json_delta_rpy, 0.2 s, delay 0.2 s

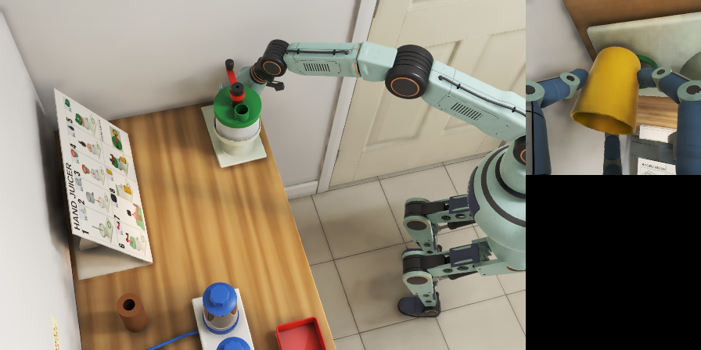R 762 -158 64, 46 -9 -88, 28 96 5, 55, tips 0 -37 146, 31 17 146, -30 15 146. Base. Camera 582 980 1570, 3 -51 -86, -99 -13 4

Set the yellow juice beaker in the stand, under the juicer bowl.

{"arm": {"position": {"x": 3.0, "y": 3.8, "z": 0.2}, "rotation": {"roll": -0.2, "pitch": -0.1, "yaw": 3.4}, "grip": 0.28}}
